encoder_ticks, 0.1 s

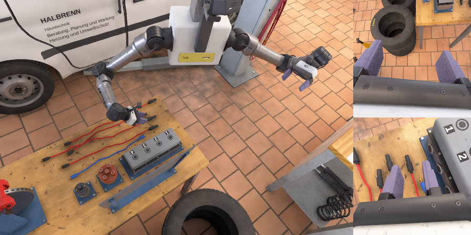R joints -1 54 -1 112 107 -88 95, 361 -321 162, -11 79 -60, 96 24 13, 35. L joints 18 65 29 117 114 -91 140, 387 412 476, 45 -71 -55, -89 -36 -27, 94. Torso joints 358. Camera 1040 -337 1263, -52 16 -84, 12 99 11
2034,2660,2035,3322,3264,1044,3133,35,2248,2787,2373,3376,3350,1013,3641,94,358

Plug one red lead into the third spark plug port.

2042,2653,2014,3314,3253,1041,3130,35,2249,2787,2373,3375,3350,1013,3641,94,358
